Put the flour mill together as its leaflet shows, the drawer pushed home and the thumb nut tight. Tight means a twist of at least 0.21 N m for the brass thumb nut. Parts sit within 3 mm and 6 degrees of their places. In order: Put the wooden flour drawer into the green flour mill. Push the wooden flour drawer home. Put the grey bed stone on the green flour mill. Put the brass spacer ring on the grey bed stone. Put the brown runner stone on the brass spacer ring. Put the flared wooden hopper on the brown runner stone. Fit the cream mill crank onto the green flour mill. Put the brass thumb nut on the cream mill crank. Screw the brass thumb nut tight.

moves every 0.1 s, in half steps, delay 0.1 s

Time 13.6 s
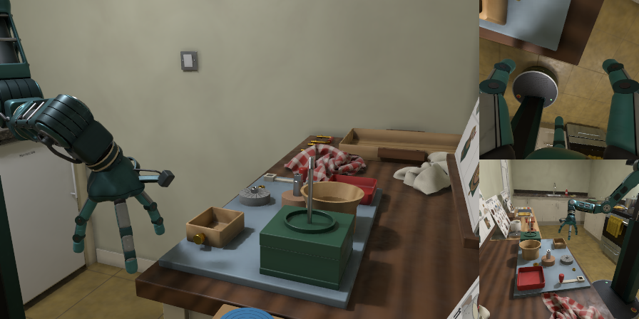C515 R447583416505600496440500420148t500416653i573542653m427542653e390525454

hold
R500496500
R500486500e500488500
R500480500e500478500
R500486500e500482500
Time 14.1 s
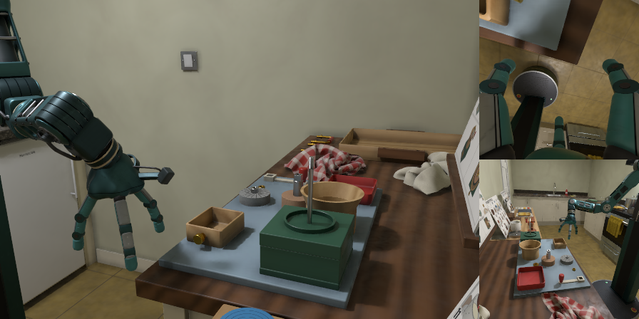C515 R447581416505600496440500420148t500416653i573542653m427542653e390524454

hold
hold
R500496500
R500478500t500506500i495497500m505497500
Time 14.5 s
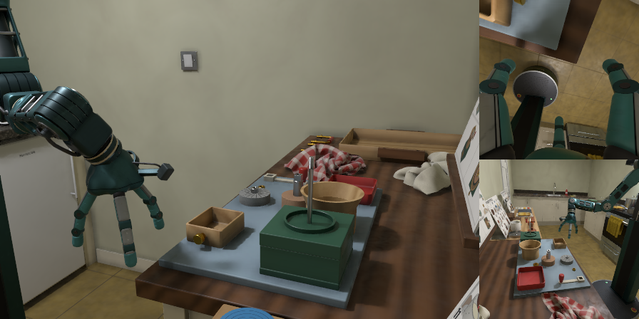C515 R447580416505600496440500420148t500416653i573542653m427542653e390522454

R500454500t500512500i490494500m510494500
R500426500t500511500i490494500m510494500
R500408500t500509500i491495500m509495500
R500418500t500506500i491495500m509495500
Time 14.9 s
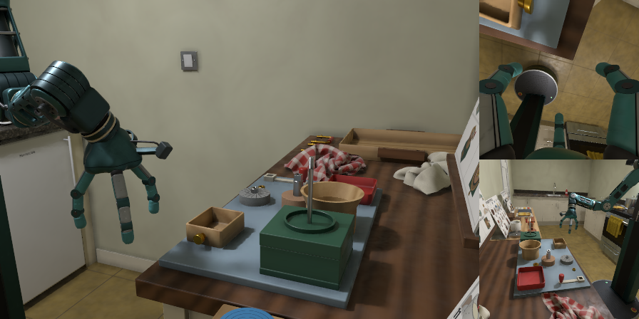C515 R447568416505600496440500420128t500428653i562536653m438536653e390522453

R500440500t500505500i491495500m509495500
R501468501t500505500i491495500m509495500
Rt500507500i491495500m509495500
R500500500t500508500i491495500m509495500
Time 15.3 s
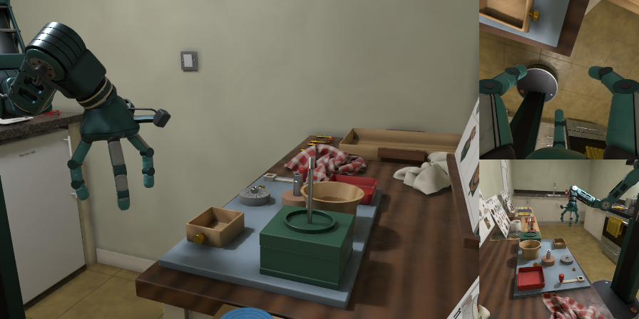C515 R447558416505600496440500420107t500435653i552530653m448530653e391520451

Rt500508500i490494500m510494500
Rt500508500i490494500m510494500
Rt500508500i490494500m510494500 B502500506
Rt500508500i490494500m510494500 B506500519
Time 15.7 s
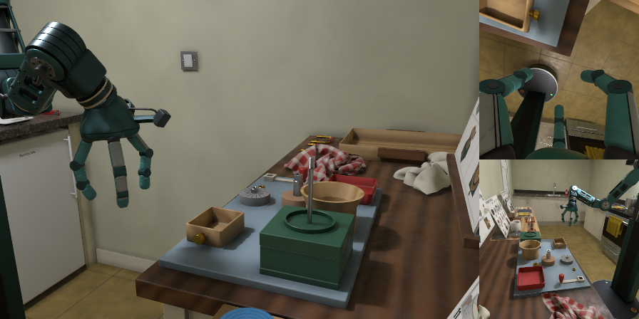C515 R447558416505600496440500420082t500445653i541523653m459523653e392520451

Rt500509500i489494500m511494500 B511500536
R505502503t500512500i489494500m511494500 B516501551
Rt500512500i489493500m511493500 B520501562
Rt500513500i490494500m510494500 B523501568
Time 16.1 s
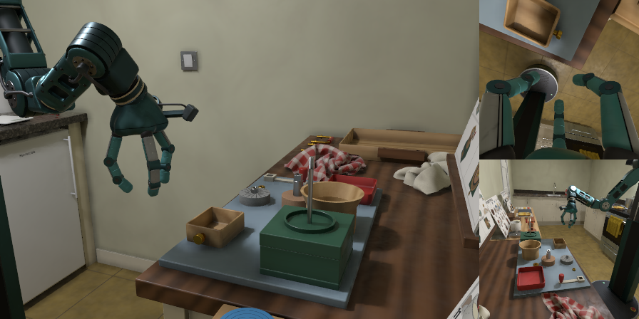C515 R460558428506600497450500414055t500458653i528516653m472516653e399520455

Rt500513499i494497499m506497499 B523501570
Rt500513499i496498499m504498499 B522501568
R499498501t500504498i493496497m507496497 B519501561
Rt500500501i499500500m501500500 B516501549
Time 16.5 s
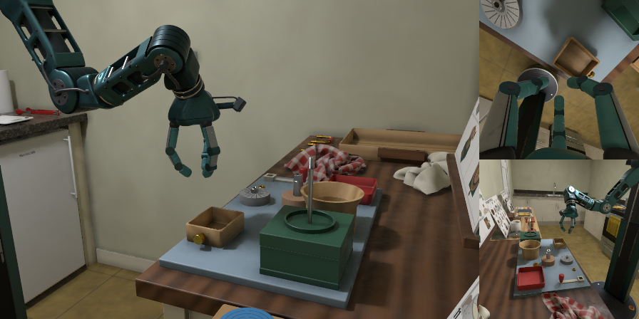C515 R480558451506600498468500405032t500473652i520512652m480512652e415520466

Rt500503501i500500501m500500501 B511501534
R497498497t500503501 B506500516
R498498494t500502499i498499499m502499499 B507500501
Rt500502500i500500499m500500499 B517500490
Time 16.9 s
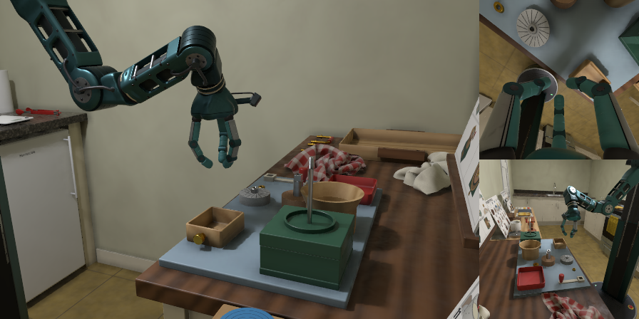C515 R488558463506600498476500403029t500475653i519511653m481511653e423520473

Rt500502500i501500500m499500500 B532500483
R508506501 B545499477
B555499472
B559499471
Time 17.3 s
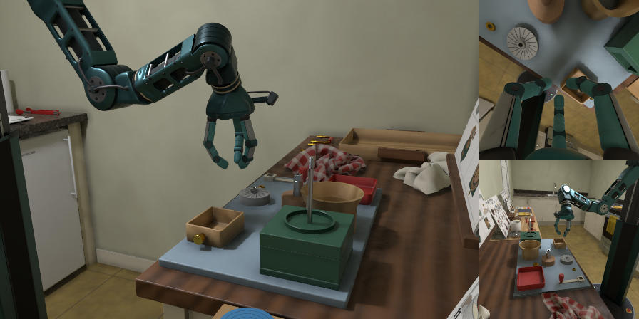C515 R499557457506600498471500404028t500477653i519511652m481511652e434520472

B558499472
B552499473
B542499478
R492496499 B529499486
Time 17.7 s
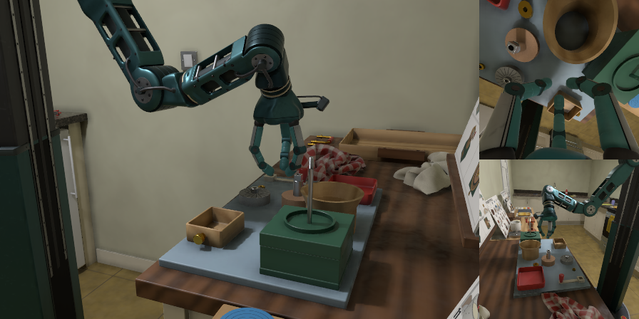C515 R521558448505600498463500407028t500477653i519511652m481511652e456520467

B514500494
R494496502
hold
hold
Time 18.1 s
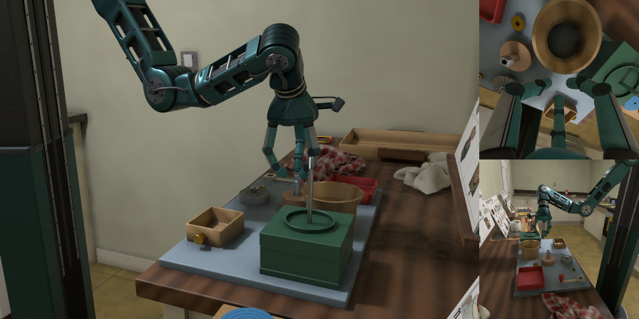C515 R525558445505600498462500408028t500477653i519511652m481511652e463520466

hold
hold
hold
hold
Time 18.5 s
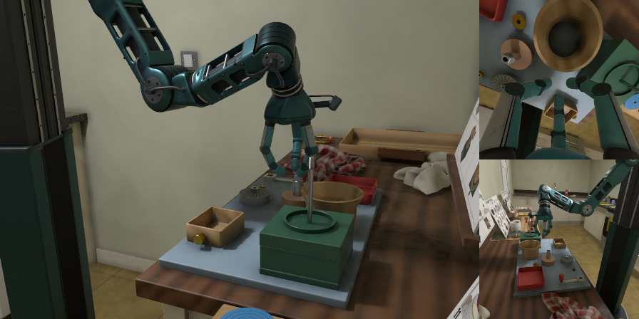C515 R525558445506600498462500408028t500477653i519511652m481511652e463520466

hold
hold
hold
R492502497498504494500t500502499i498499499m502499499
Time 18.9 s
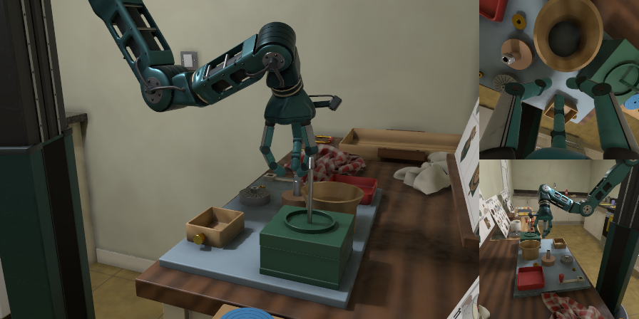C515 R525558445506600498462500408028t500477653i519511652m481511652e463520466

R482504495495510488500t500505498i494496497m506496497
R468506494493516480500t500502499i498499499m502499499
R458504492492522475500t500503499i496498498m504498498
R454506490493526474500t500505498i494496497m506496497
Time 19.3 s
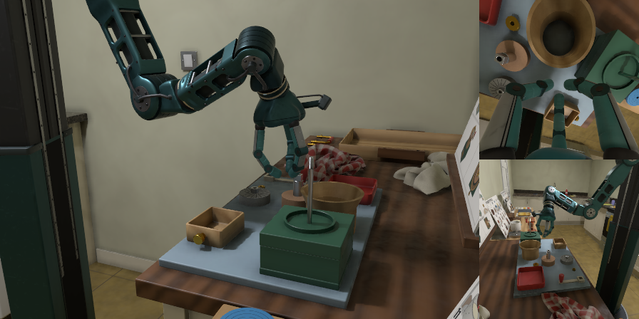C515 R520559444516598493454501411021t500481651i516509651m484509651e456524469

R455506489493530474500i494497498m506497498
R461508489496532474500t500496502i505503503m495503503
R462508491499532477500t500494503i507504504m493504504
R462508491500532479500
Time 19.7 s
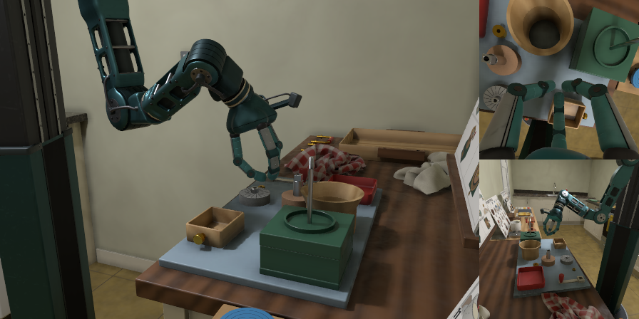C515 R512560441532593484436509423017t500482651i514508651m486508651e440532478

R461508489501534480500
R461508489504534483500
R462508491507534483500
R462508491509534484500
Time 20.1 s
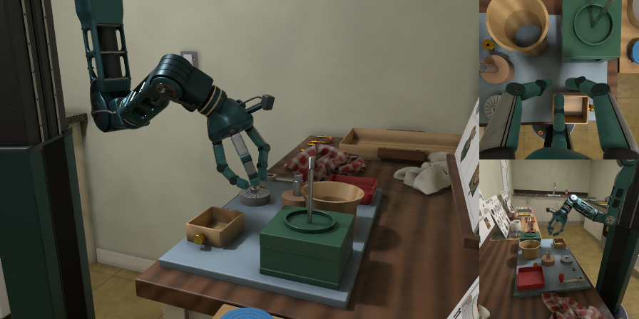C515 R504561439539589477421520441025t500479653i518510652m482510652e428534488

R464508489512534487500
R464508489515534490500
R465508491519534491500
R467506490523532493500
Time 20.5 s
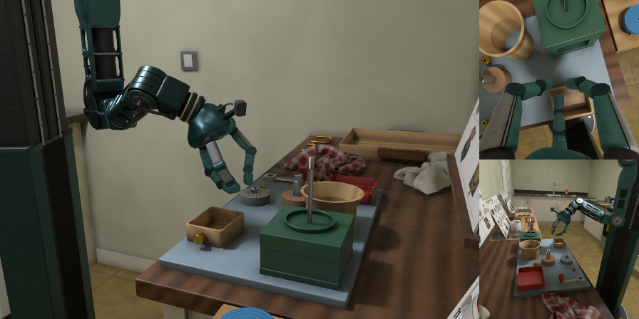C515 R496563437542588476412533465025t500479653i518510652m482510652e421535496

R467506490526530496500
R468506491526528499500
R469508490527526500500
R469508490531524502500
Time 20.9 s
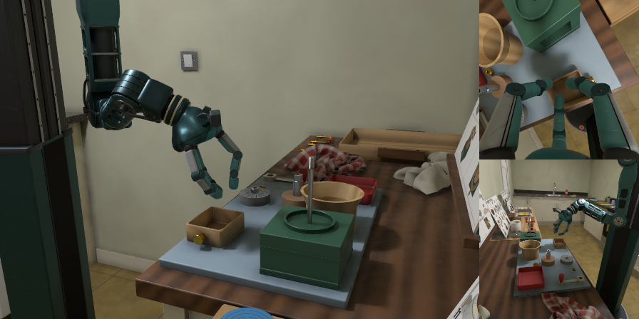C515 R489564435540590484408539492025t500479653i518510652m482510652e419534499

R472506490532522503500
R472506490532520503500
R472508490534518505500
R475508490535516509500
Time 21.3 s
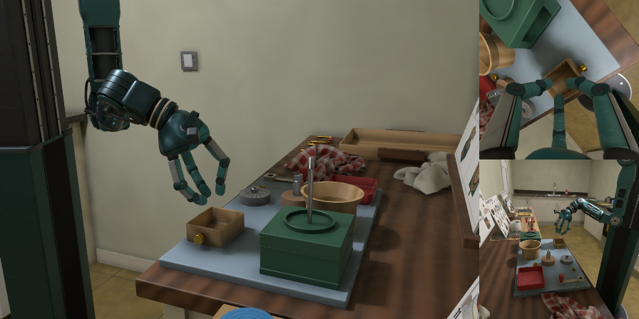C515 R483566433537593500408537516025t500479653i518510652m482510652e422535496

R475506490535514509500
R476506492535514509500
R476508492536512511500
R476510492536510511500
